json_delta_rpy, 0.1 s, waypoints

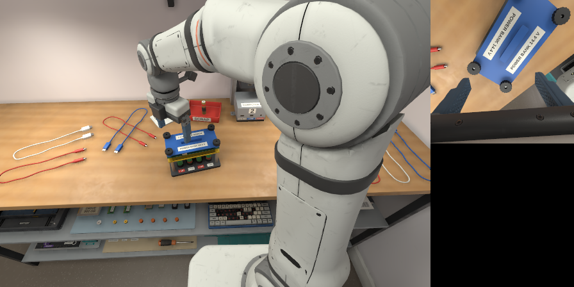R 427 266 170, 0 1 -100, -61 -79 -1, 96. Base. Camera 2 149 582, 67 -1 -74, -1 -100 0

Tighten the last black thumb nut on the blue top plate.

{"arm": {"position": {"x": -55.0, "y": -54.0, "z": 10.9}, "rotation": {"roll": -0.4, "pitch": -0.2, "yaw": 41.8}, "grip": 1.00}, "base": {"forward": -0.8, "left": 0.0, "turn_left": 0.0}}
